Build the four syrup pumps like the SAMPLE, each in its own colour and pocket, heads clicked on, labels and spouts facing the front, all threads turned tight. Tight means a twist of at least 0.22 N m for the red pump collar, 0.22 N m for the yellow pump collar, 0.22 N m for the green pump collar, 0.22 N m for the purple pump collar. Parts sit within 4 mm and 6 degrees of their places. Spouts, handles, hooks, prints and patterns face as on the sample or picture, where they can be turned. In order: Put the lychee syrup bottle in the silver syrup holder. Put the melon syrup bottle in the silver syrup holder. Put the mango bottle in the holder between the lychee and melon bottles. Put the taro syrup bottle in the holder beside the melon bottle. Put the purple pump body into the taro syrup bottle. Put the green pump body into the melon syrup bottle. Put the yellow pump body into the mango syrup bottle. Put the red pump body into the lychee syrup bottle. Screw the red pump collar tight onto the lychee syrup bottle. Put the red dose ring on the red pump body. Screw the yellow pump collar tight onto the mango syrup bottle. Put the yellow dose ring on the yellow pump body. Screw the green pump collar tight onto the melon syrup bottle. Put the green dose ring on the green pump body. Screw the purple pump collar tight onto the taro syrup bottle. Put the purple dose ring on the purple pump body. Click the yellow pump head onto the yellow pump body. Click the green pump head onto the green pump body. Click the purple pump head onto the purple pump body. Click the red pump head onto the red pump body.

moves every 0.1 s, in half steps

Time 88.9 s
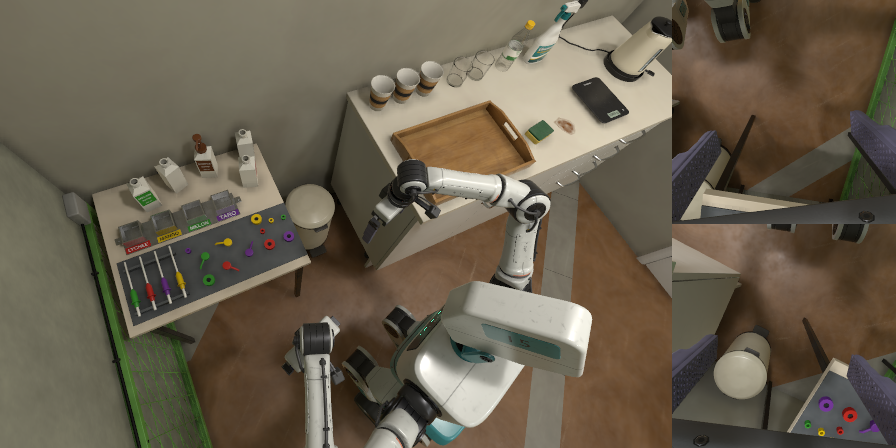C567 R560733346500600500429500430128e634679343 L511754264500600500429500430128e520694189

hold
R500496500 L500496500
R500488500e500488500 L500488500e500488500
R500478500e500476500 L500478500e500476500
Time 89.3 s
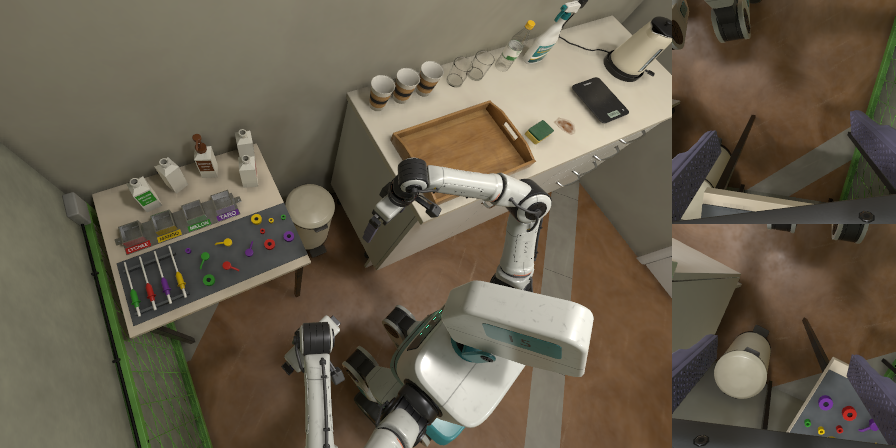C567 R560731346500600500429500430128e634678343 L511752264500600500429500430128e520693189

R500468500e500466500 L500468500e498466499
R500460500e500460500 L500460500e500460500
R500450500e498458499 L500450500e502456501
R500448500e497458498 L500448500e502456501
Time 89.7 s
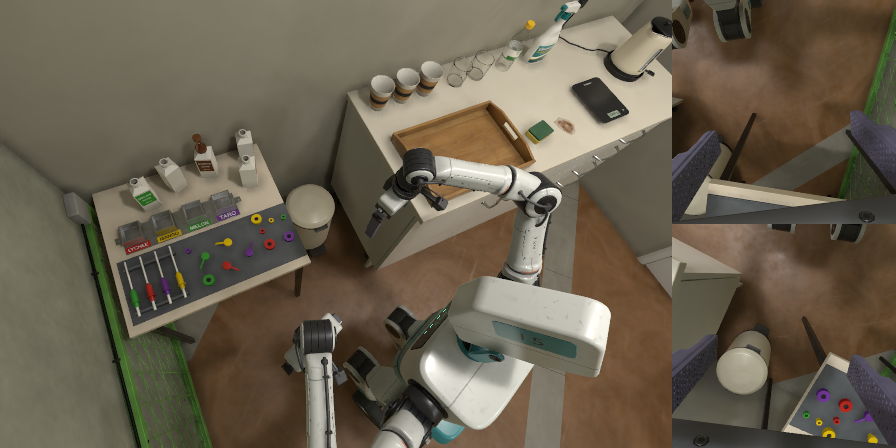C567 R560721346500600500429500430128e634670343 L511742264500600500429500430128e520684189

R500456500e498458499 L500454500e502458501
R500462500e500460500 L500460500e500460500
R500460500e500460500 L500462500e500460500
R500462500e502460501 L500464500e500460500
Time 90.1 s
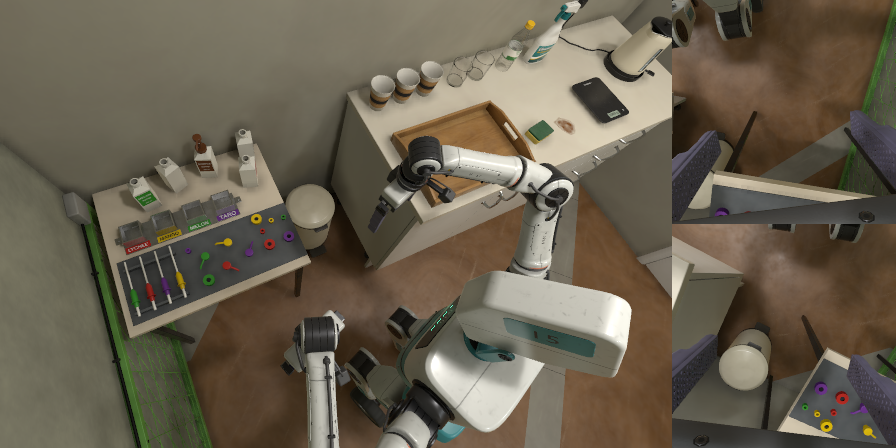C567 R560711346500600500429500430128e634661342 L511733264500600500429500430128e520675189

R500462500e500460500 L500462500e500460500
R500460500e500460500 L500458500e500460500
R500460500e500460500 L500460500e500460500
R500462500e500460500 L500462500e500460500
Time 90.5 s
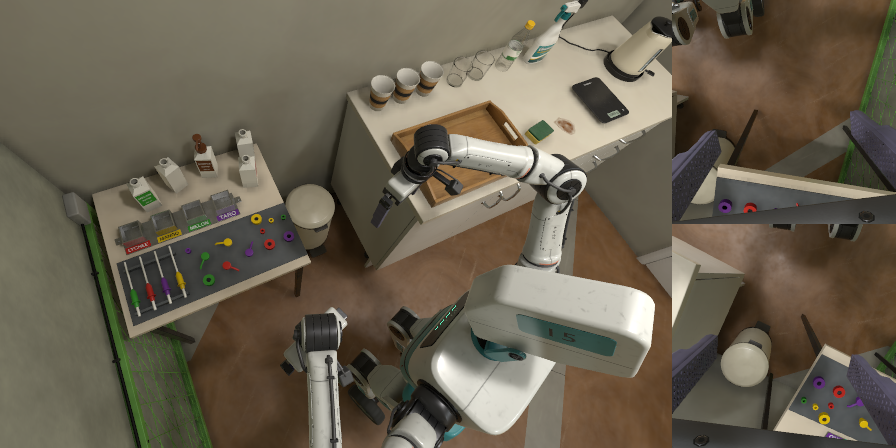C567 R560703346500600500429500430128e634652342 L511724264500600500429500430128e520666189

R500462500e500460500 L500462500e500460500
R500460500e502460501 L500462500e500460500
R500460500e500460500 L500460500e500460500
R500460500e500460500 L500460500e500460500
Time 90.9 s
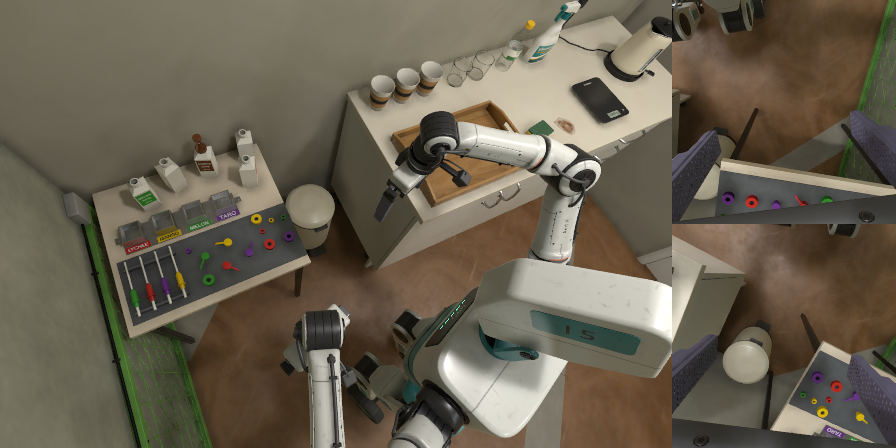C567 R560694346500600500429500430128e634643342 L511715264500600500429500430128e520657189

R500460500e500460500 L500460500e500460500
R500462500e500460500 L500462500e500460500
R500464500e502460501 L500464500e498462499
R500470500e502460504 L500470500e496464500
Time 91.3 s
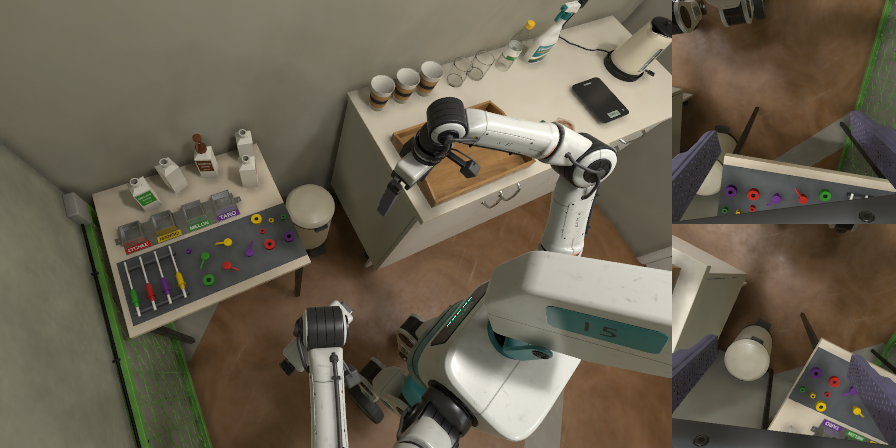C567 R560685346500600500429500430128e634634342 L511707264500600500429500430128e520648189

R500482500e502472504 L500482500e496474500
R500494500 L500494500
hold
hold
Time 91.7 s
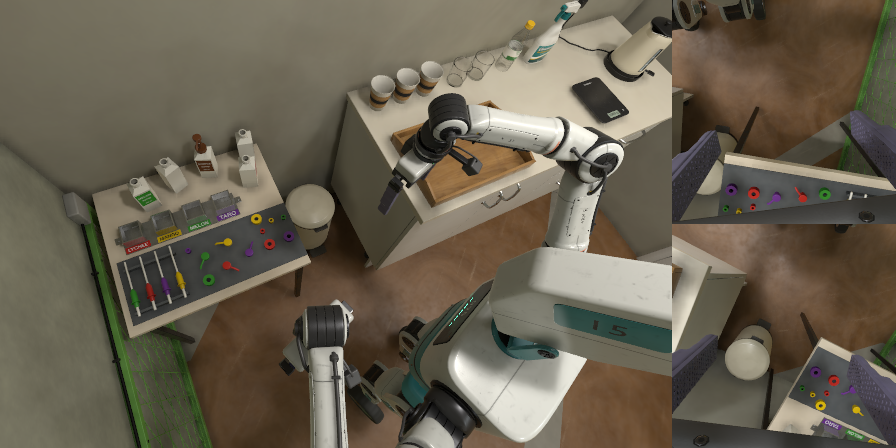C567 R560684346500600500429500430128e634630343 L511706264500600500429500430128e520645189

hold
hold
B500500501
B500500507
B500500518
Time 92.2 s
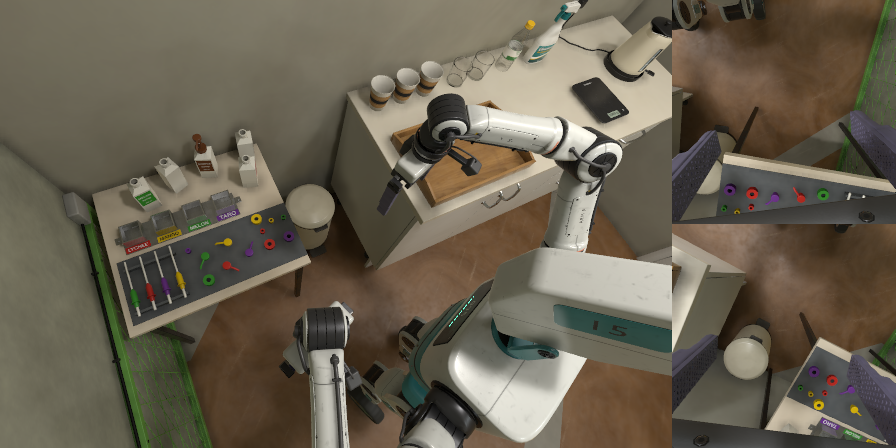C567 R559684346500600500430500429128e633630343 L511705262500600500430500429128e520645188

B500500531
L499500497 B500500544
R497500498 B500500554
B500500562
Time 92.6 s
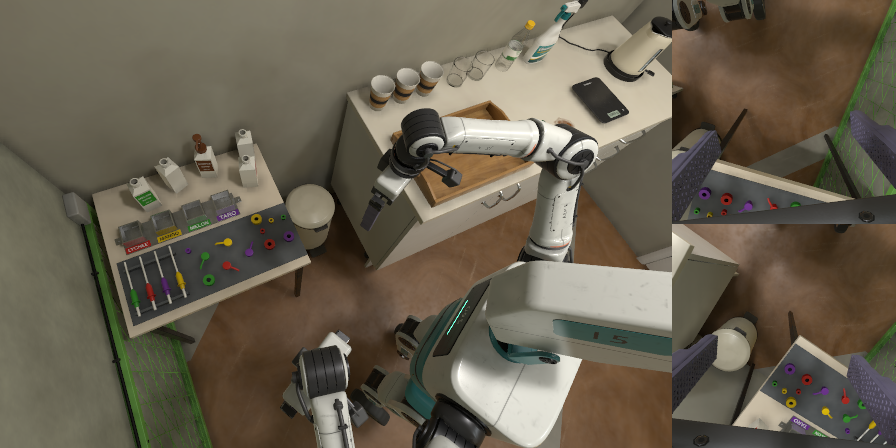C567 R546684335500600500441500419128e622630344 L511705246500600500441500419128e529645176

B500500569
L501498498 B500500573
R501498498 B500500574
L501500498 B500500572
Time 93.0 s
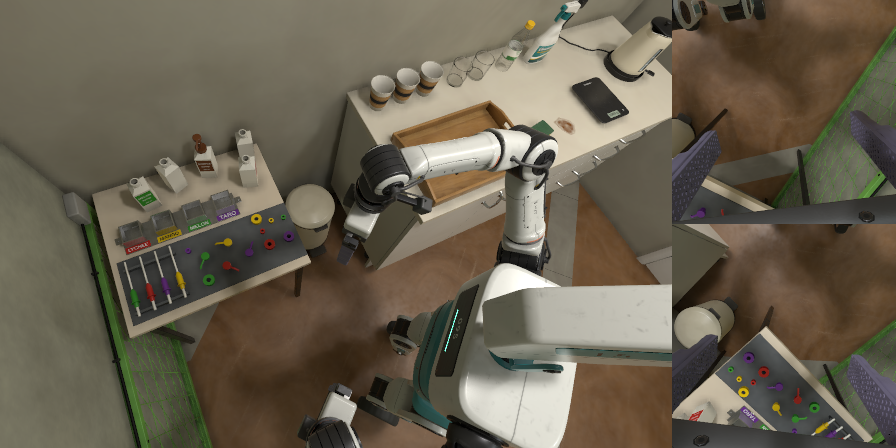C567 R530684316500600500460500408128e602630342 L516705221500600500460500408128e549645158

B500500569
B500500563
B500500555
L499500502 B500500545
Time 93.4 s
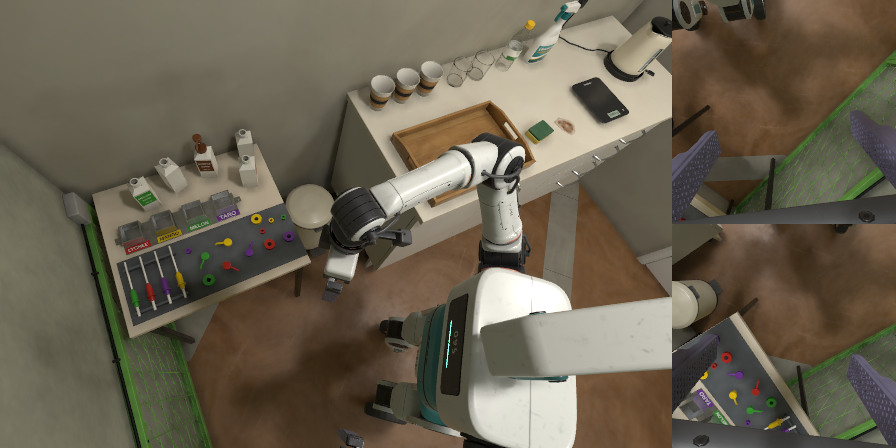C567 R520684298500600500478500402128e585630336 L524705202500600500478500402128e570645145

B500500533
R501500503 B500500521
L499498502
R501500503 B506500501
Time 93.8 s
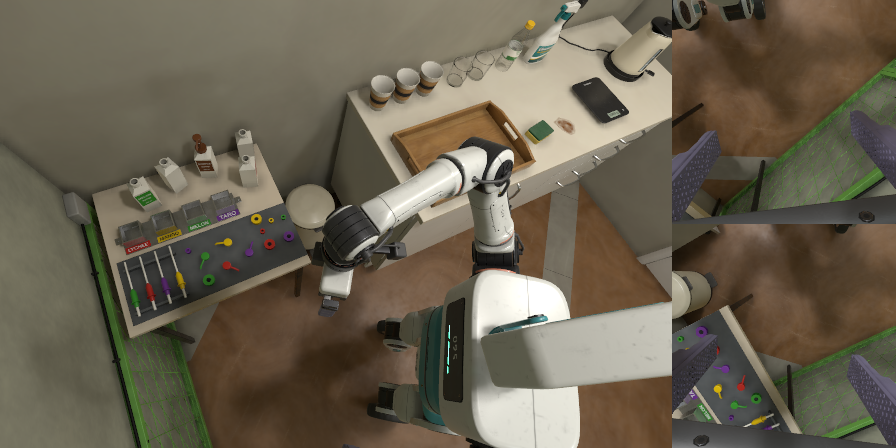C567 R518684293500600500483500401128e580630333 L527705197500600500483500401128e577645142

L501500503 B515500499
L496502502 B527500500
B537500500
B546500500
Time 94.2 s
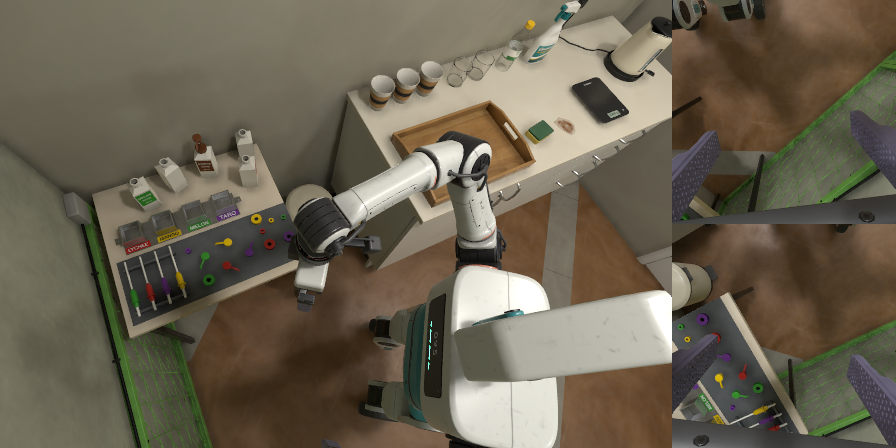C567 R505684295500600500483500401128e569630336 L514705200500600500483500401128e567645144

B553500500
B558500500
B562500500
B565500500
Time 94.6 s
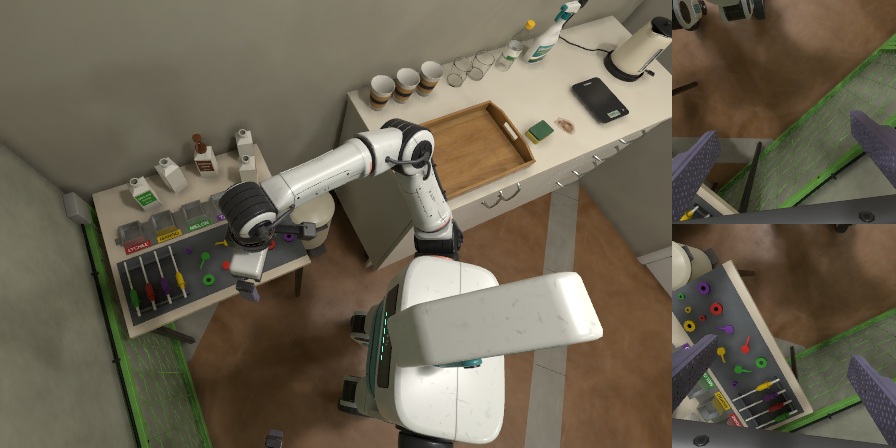C567 R479684300500600500483500401128e544630340 L488705204500600500483500401128e541645148

B566500500
B564500500
R500500500 B560500500
B554500500
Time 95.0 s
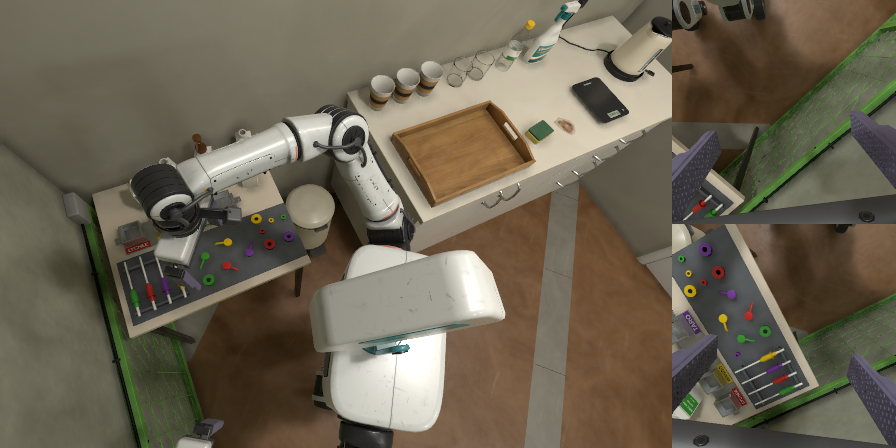C567 R451684305500600500483500401128e516630345 L460705209500600500483500401128e513645153

B548500500
B540500500
B530500500
B520500500
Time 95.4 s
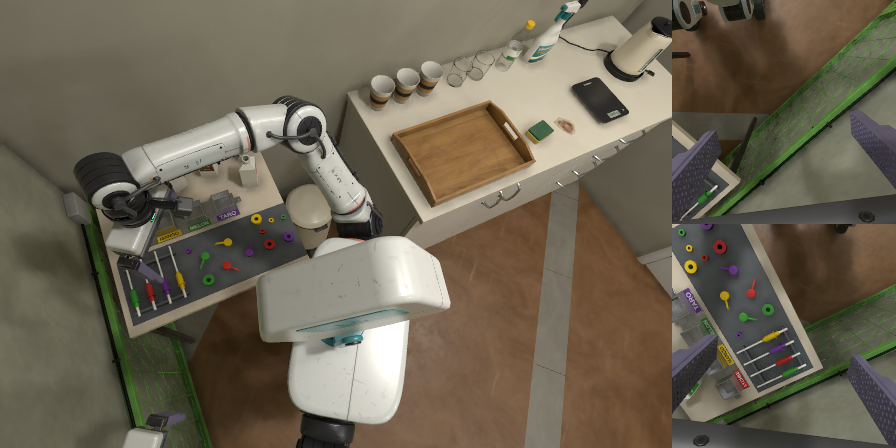C567 R435684308500600500483500401128e498630348 L443706212500600500483500401128e495645156

B510500500
B502500498
B499500493
B499500488
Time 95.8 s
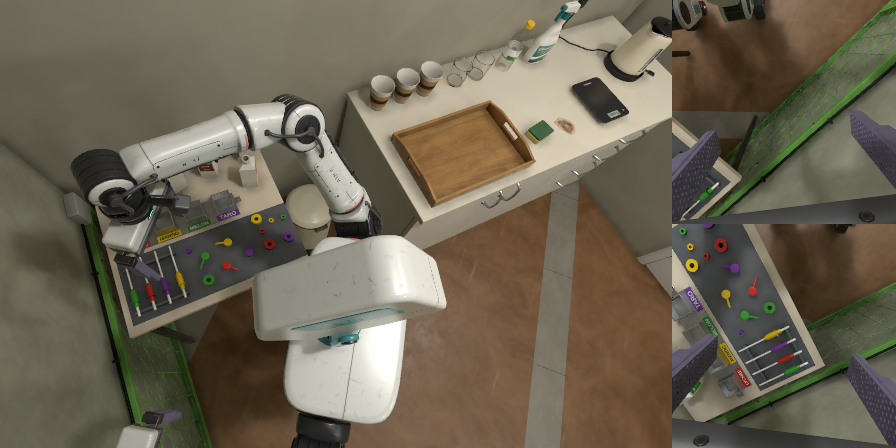C567 R435684309500600500482500402128e496630348 L442705213500600500482500402128e492645157

B500500482
B501500476
L499500502 B501500470
R501500503 B500500464
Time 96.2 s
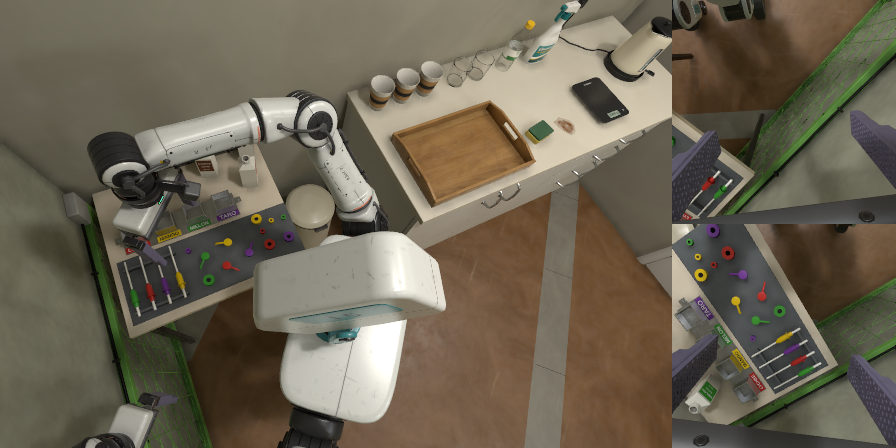C567 R438684317500600500474500403128e502630351 L438705221500600500474500403128e484645161

B500500459
B500500454
B500500449
B500500445
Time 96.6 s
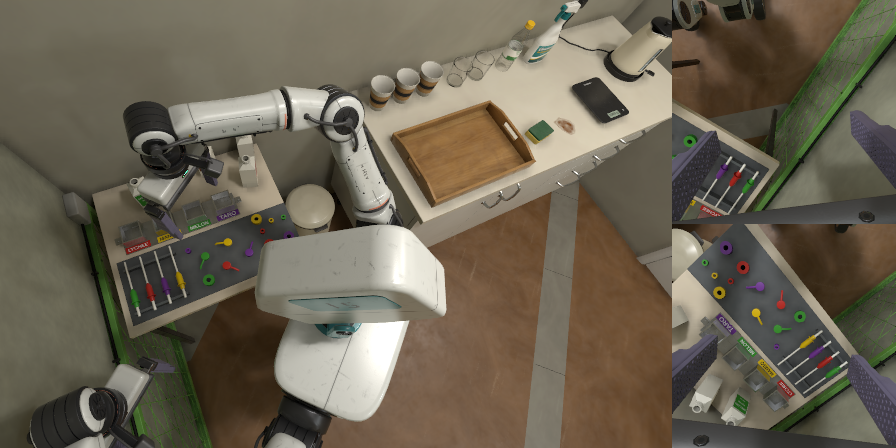C567 R446684332500600500460500408128e514630356 L432705237500600500460500408128e469645169

B500500441
B500500436
L499500502 B500500432
R502500501 B500500429
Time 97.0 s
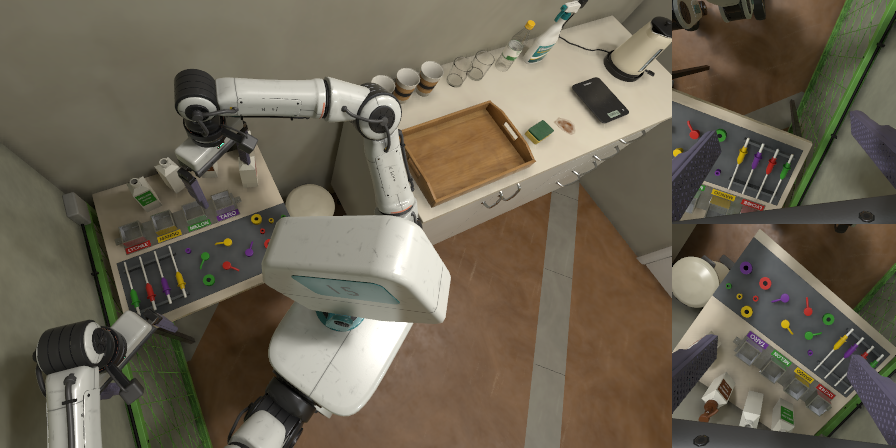C567 R461684349500600500442500418128e532630358 L427705259500600500442500418128e451644185

B500500427
B500500424
B500500422
B500500420
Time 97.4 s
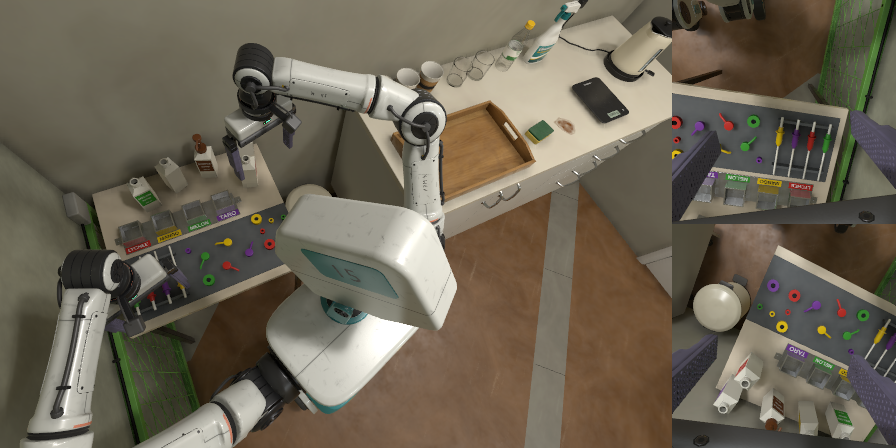C567 R482684364500600500425500434128e553630357 L428705285500600500425500434128e434644207

B500500418
B500500417
B500500417
B500500417
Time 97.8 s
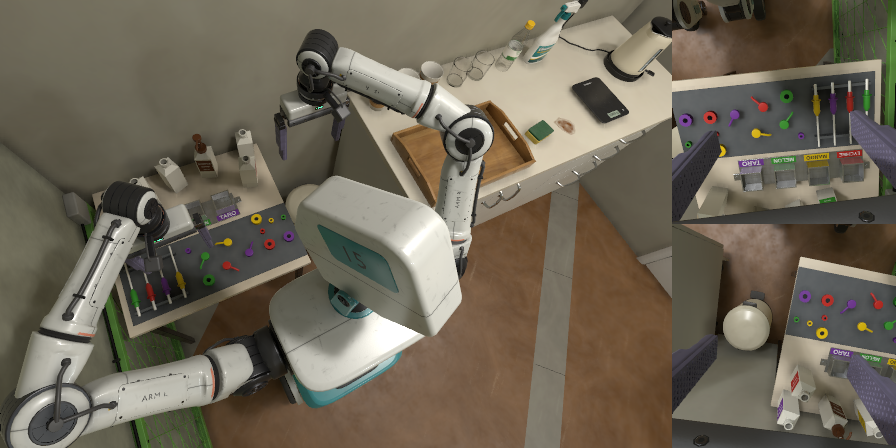C567 R508684375500600500410500456128e575630350 L436705313500600500410500456128e421644236

B500500417
B500500417
B500500418
B500500420
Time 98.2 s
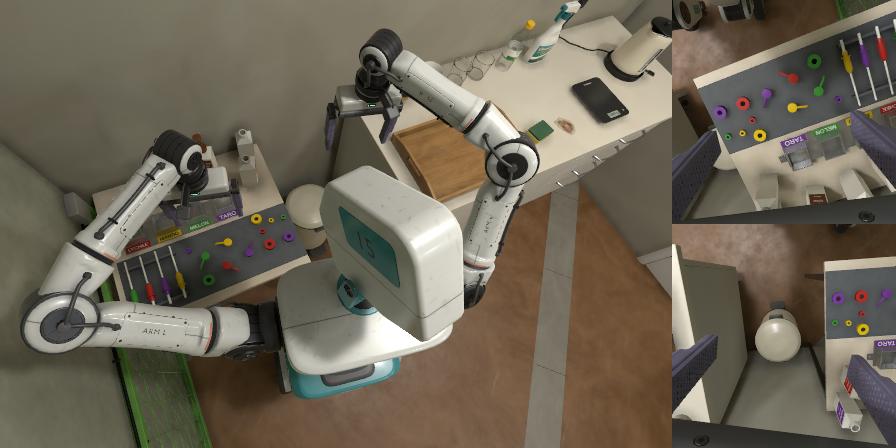C567 R536684379500600500402500480128e594630338 L450705337500600500402500480128e417644266

B500500422
B500500425
B500500428
B500500430
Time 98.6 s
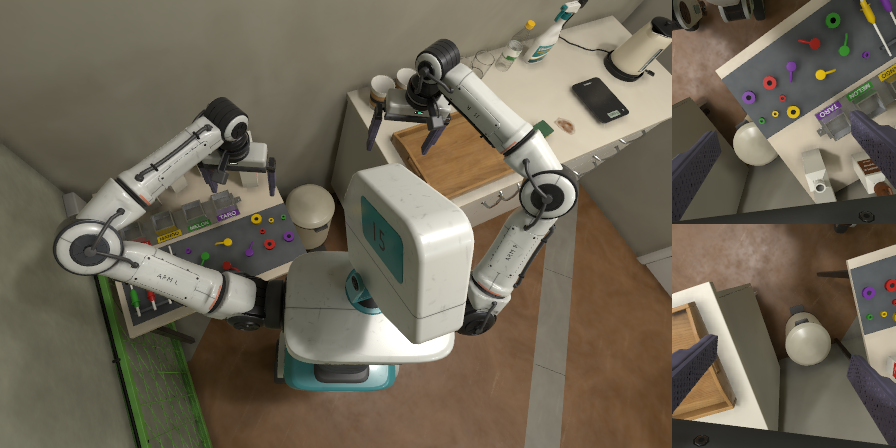C567 R562684376500600500400500503128e609630323 L468705355500600500400500503128e419644295

B500500433
B500500437
B500500442
B500500446
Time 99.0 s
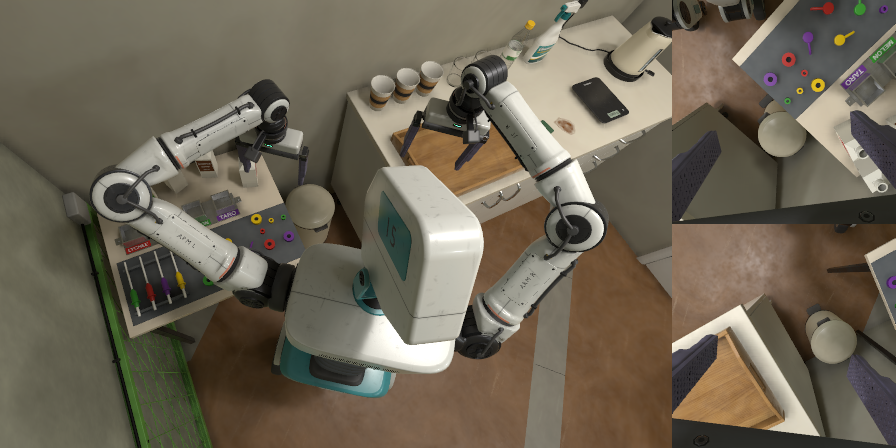C567 R582684370500600500402500522128e618630307 L486705367500600500402500522128e427644317

B500500451
B500500456
R499500502 L498500499 B500500461
B500500466
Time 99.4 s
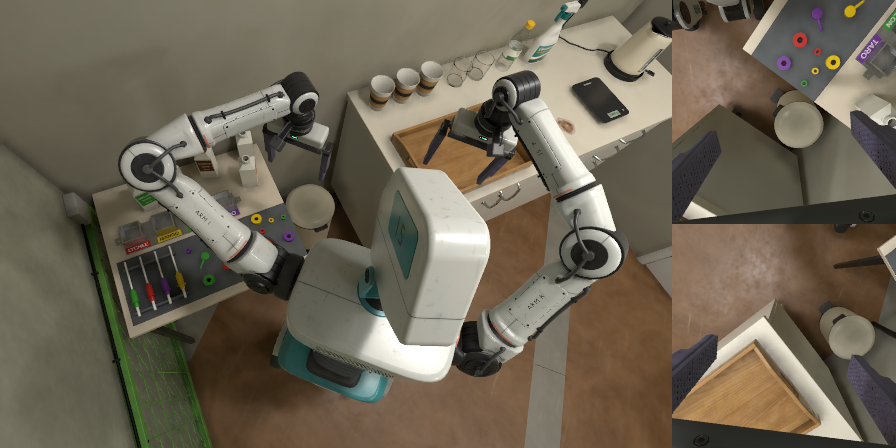C567 R594684363500600500406500535128e622630296 L499705372500600500406500535128e434645332

B500500471
R498500499 B500500477
B500500483
R497500501 L498500499 B500500489
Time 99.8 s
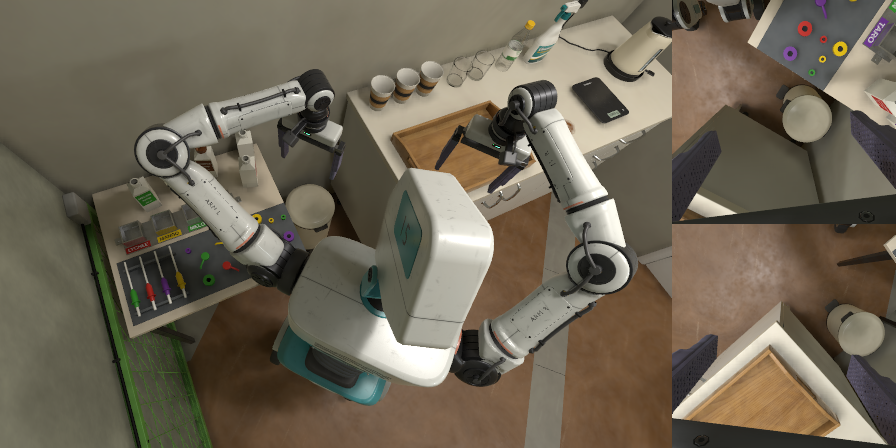C567 R600684359500600500409500541128e624630289 L506705375500600500409500541128e439645340

hold
hold
R515500483e523504486 L488514511499484502460
R536500466e546508472 L474532524500468504460
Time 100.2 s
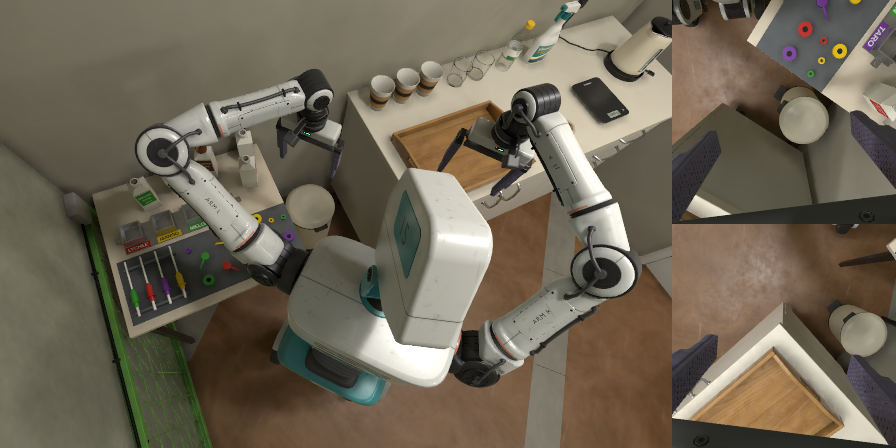C567 R603684357500600500409500541128e626631288 L504708376499600499406499533128e439645340

R555500449 L462548535501452506460
R567500438 L453560546502438508500
R571498431 L447566552502432508467
R572498429e565526437 L444568552504430509500
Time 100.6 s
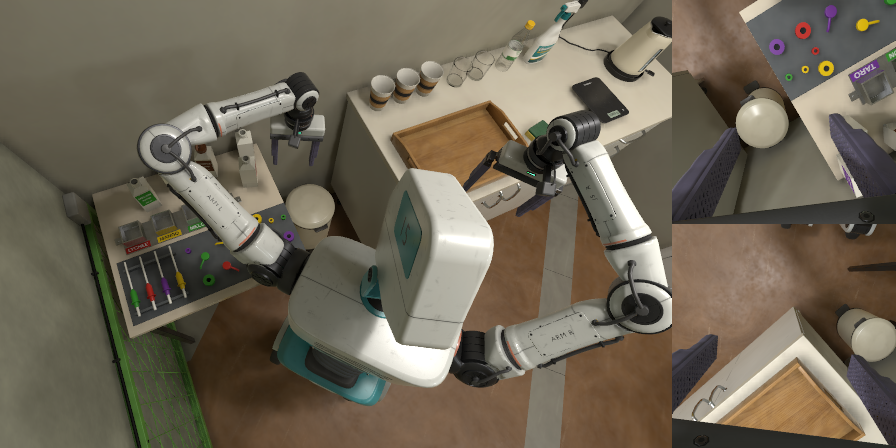C567 R617684343500600501409500541128e639633275 L493721387494600498401494486088e438648342

R574500430e561530436 L444570552505430510500
R574500430e549528436 L444570552507430511500
R571500431e549536441 L444568552508430510500
R565498437e549544451 L444568552510430511500
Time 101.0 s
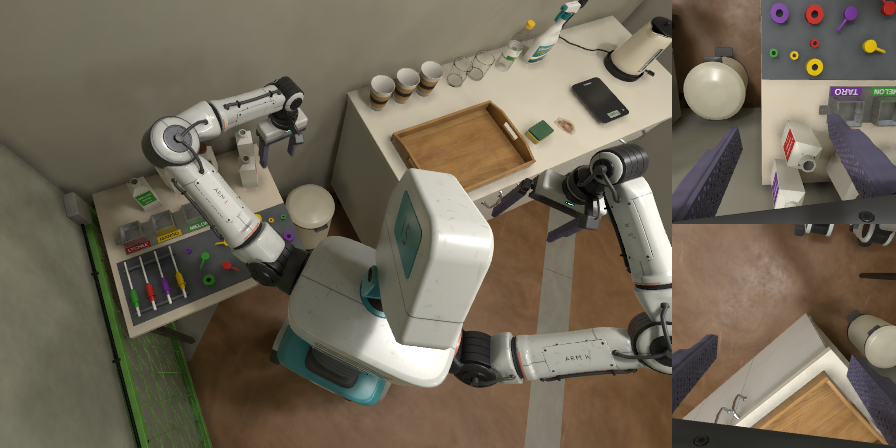C567 R633684327500600501409499541128e652641261 L480737398487599497424488437085e440649346

R552498450 L444568552510430511500
R537500464 L444568552513430510500
R518500483 L443570554513430510500
R505500496 L443568554514432511500
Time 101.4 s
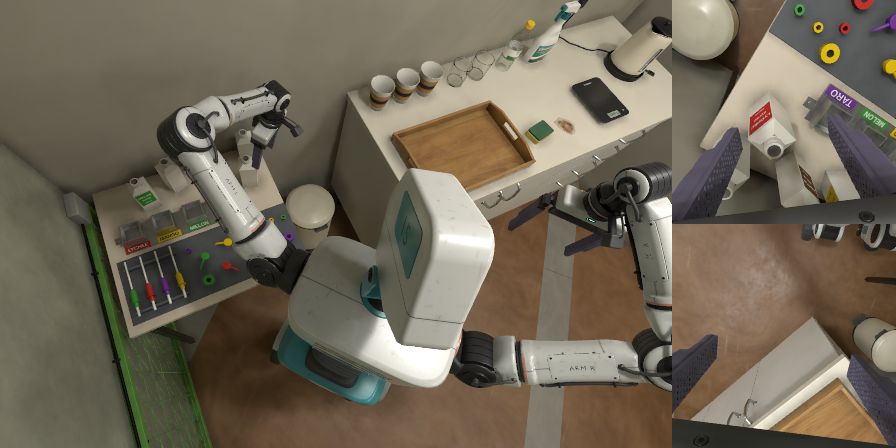C567 R640684321500600501409500541128e658646254 L468752410480598496469490406085e445652354

L447566552514434511500
R500500500 L452562548514438511500
L461548537514450508500
L475532525511466505500
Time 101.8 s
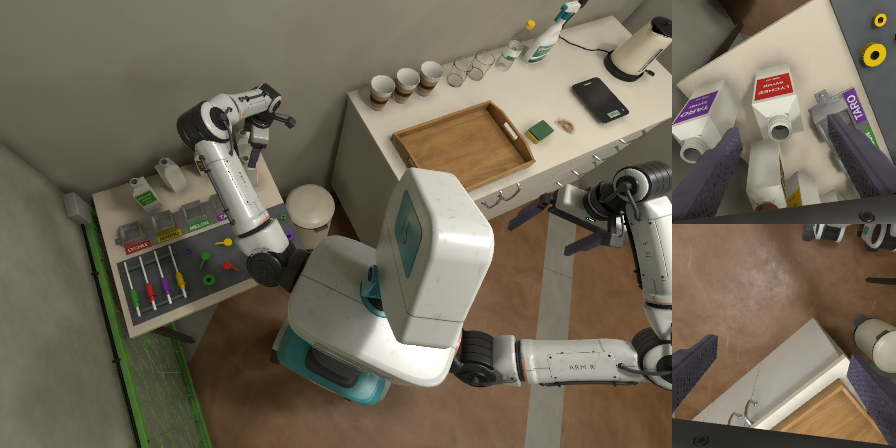C567 R640684321500600500409500541128e658646254 L458764419475597495511498401085e451658363

L488514511506484501500
L498504503
hold
hold
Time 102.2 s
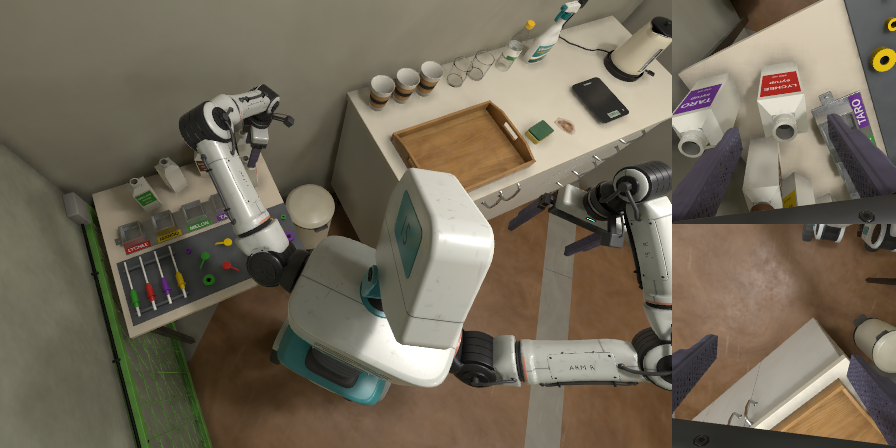C567 R640684321500600500409500541128e658646254 L457766420475597496515500401085e451659364

L491526499
L482558498499502502500
L476584497
L475592499
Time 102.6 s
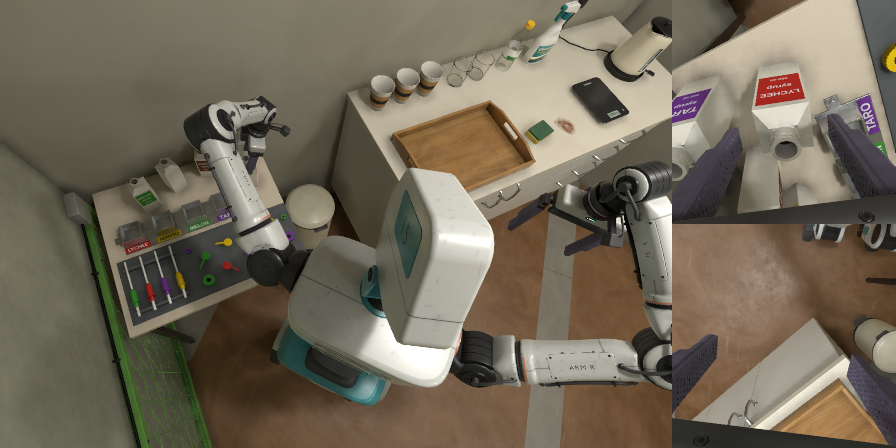C567 R640684321500600500409500541128e658646254 L453780419474596495515499401085e452665367

L480574497
L487546499
L496520500
L498506499
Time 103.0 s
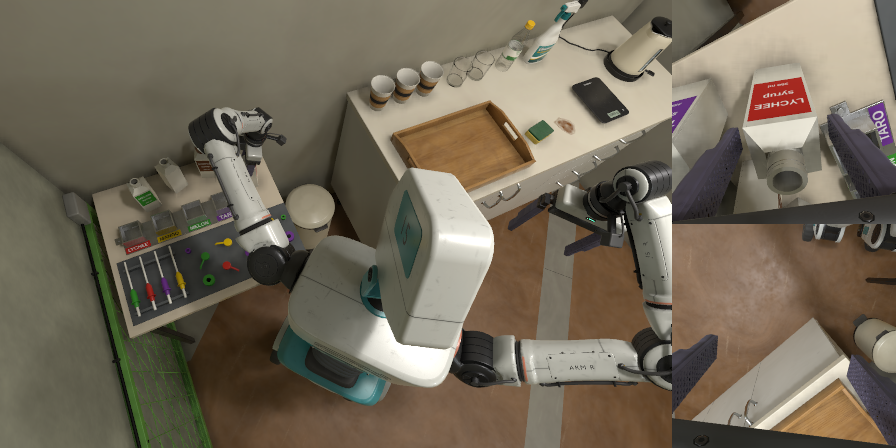C567 R640684321500600500409500541128e658646254 L450789419474596496515500401085e452671370

hold
L500500500501500498466
hold
hold
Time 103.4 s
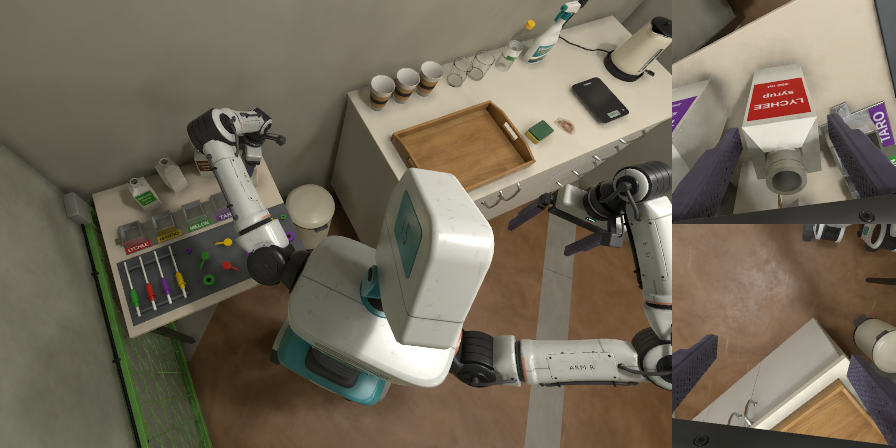C567 R640684321500600500409500541128e658646254 L450789419475597496514500401079e451671370

hold
hold
hold
L500496500
L498476499500504500495
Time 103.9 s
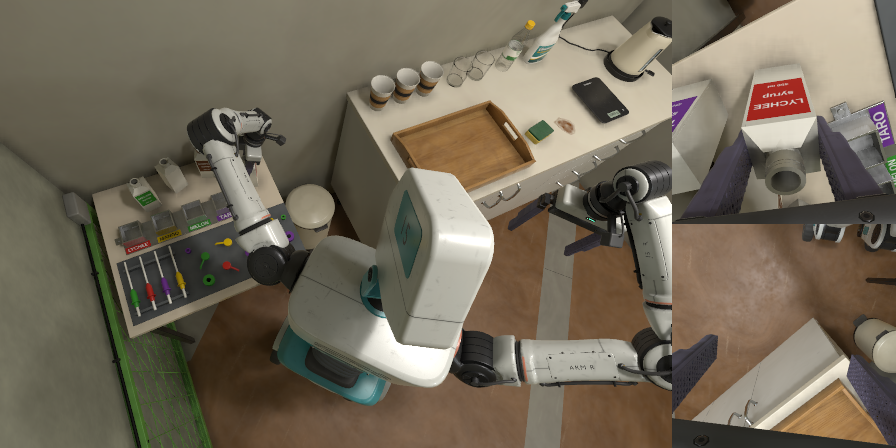C567 R640684321500600500409500541128e658646254 L450788419475597496514500401055e451671370

L495454497500508500500e489468479
L478438486498516499500e469460462
L459432475498524499500e446460443
L441442463498528496500e432468427
